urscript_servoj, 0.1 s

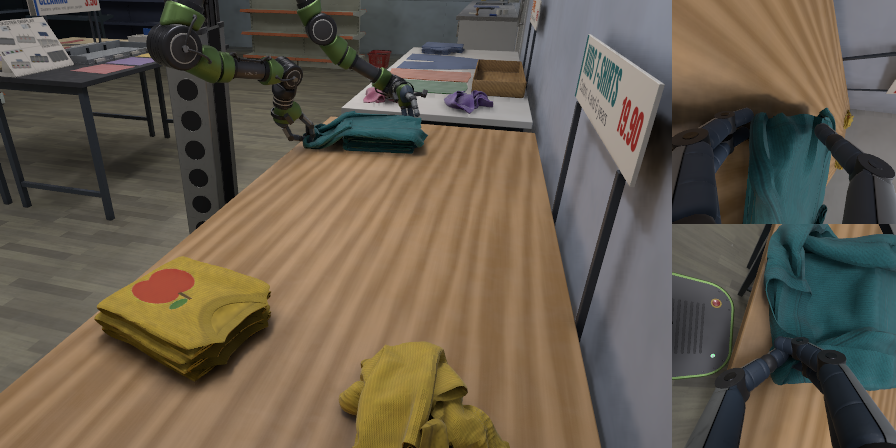R joints -46 -36 116 16 -78 23, 220 -43 30, 46 39 -80, 83 14 55, 0, tips 0 -2 143, 12 -2 144, -12 8 147. L joints 13 20 39 94 -92 51, 575 108 54, 28 -77 -57, 2 -59 81, 70, tips 0 43 146, 12 -41 147, -12 -46 147. Torso joints 727. Base. Camera 412 -1583 504, -5 89 -45, 100 6 0
servoj([-0.8092, -0.6353, 2.0261, 0.2851, -1.3675, 0.3962]) # right
rq_move(255) # right
set_thumb([0.000, -0.002, 0.143]) # right
set_index([0.012, -0.002, 0.144]) # right
set_middle([-0.012, 0.008, 0.147]) # right
servoj([0.2305, 0.3523, 0.6877, 1.6456, -1.6090, 0.8889]) # left
rq_move(114) # left
set_thumb([0.000, 0.043, 0.146]) # left
set_index([0.012, -0.041, 0.147]) # left
set_middle([-0.012, -0.046, 0.147]) # left
set_torso([0.727])
set_base([0.000, 0.000, 0.0000])

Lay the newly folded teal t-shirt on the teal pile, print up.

set_thumb([0.000, 0.027, 0.123]) # right
set_index([0.012, -0.021, 0.132]) # right
set_middle([-0.012, -0.020, 0.131]) # right
servoj([0.2422, 0.3390, 0.7315, 1.6415, -1.6168, 0.9204]) # left
rq_move(125) # left
set_thumb([0.000, 0.039, 0.145]) # left
set_index([0.012, -0.036, 0.147]) # left
set_middle([-0.012, -0.047, 0.146]) # left
set_base([0.000, 0.000, 0.0002])
